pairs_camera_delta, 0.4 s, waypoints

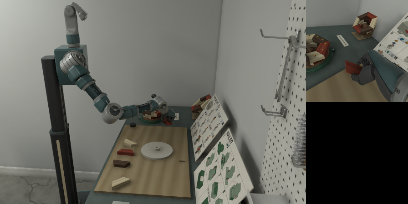R 89 127 1700, -18 75 63, 87 -18 47, 16, tips 15 26 124, 15 69 125, 7 44 63, -10 42 56, -22 41 51. Base. Camera 1648, 0 -94 -35

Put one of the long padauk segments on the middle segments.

position x=-9 y=-73 z=+89 rotation rx=+0.1 ry=+23.5 rz=+9.0 grip=-15 thumb thumb_x=+1 thumb_y=+15 thumb_z=-4 index index_x=+2 index_y=-15 index_z=-4 middle middle_x=+0 middle_y=+0 middle_z=+0 ring ring_x=+0 ring_y=+0 ring_z=+0 little little_x=+0 little_y=+0 little_z=+0 | base forward=+0 left=+0 turn_left=+0.0
